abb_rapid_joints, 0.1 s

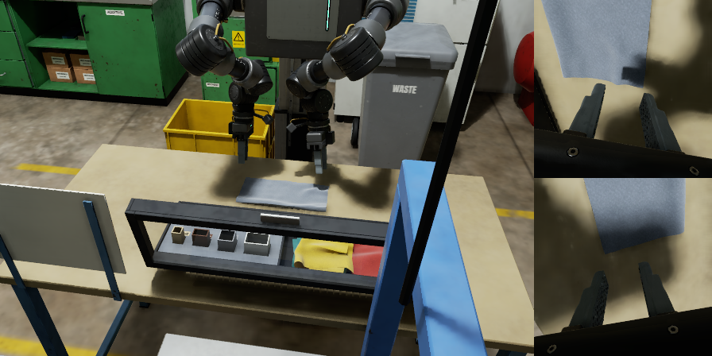R joints 87 -2 -141 135 -69 -51 139, 339 -158 77, 34 1 -94, 94 -3 34, 35. L joints 87 -13 -133 122 -76 -32 125, 356 94 75, 32 15 -94, -93 25 -28, 39. Torso joints 889. Base. Camera 1513 84 884, -80 -11 -60, -14 99 0
T_ROB_R: MoveAbsJ [86.6,-1.6,-140.6,135.1,-68.9,-51.3,139.0], vmax, fine, tool0;
T_ROB_R: g_MoveTo 34.8;
T_ROB_L: MoveAbsJ [86.7,-12.7,-132.5,122.2,-76.0,-31.5,125.0], vmax, fine, tool0;
T_ROB_L: g_MoveTo 39.0;
Set_torso [889.5];
Set_base [0.0,0.0,0.0];

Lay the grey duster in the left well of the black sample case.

T_ROB_R: MoveAbsJ [87.4,4.3,-138.5,135.1,-65.8,-49.2,130.3], vmax, fine, tool0;
T_ROB_R: g_MoveTo 39.8;
T_ROB_L: MoveAbsJ [87.4,-9.9,-130.1,119.8,-72.2,-28.8,109.7], vmax, fine, tool0;
T_ROB_L: g_MoveTo 43.0;
